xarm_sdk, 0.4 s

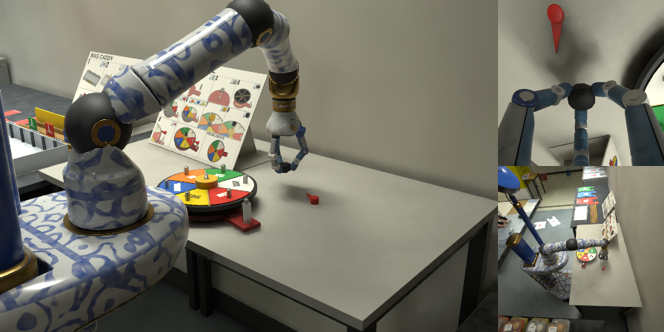R 617 50 74, 1 0 -100, -59 81 -1, 29, tips 0 -22 146, 20 11 146, -20 11 146. Base. Camera -428 -812 576, 68 64 -35, 68 -73 -2
arm.set_servo_cartesian([616.8, 49.6, 74.1, -179.6, 0.3, -144.1])
arm.set_gripper_position(172)
arm.move_thumb(0.0, -21.6, 146.2)
arm.move_index(19.5, 11.5, 146.1)
arm.move_middle(-19.8, 11.3, 146.0)
base.move(0.0, 0.0, 0.0)

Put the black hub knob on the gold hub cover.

arm.set_servo_cartesian([534.2, 89.9, 128.3, -180.3, -0.3, -108.3])
arm.set_gripper_position(84)
arm.move_thumb(0.0, -9.3, 141.2)
arm.move_index(3.7, 2.1, 138.1)
arm.move_middle(-4.1, 2.3, 138.1)
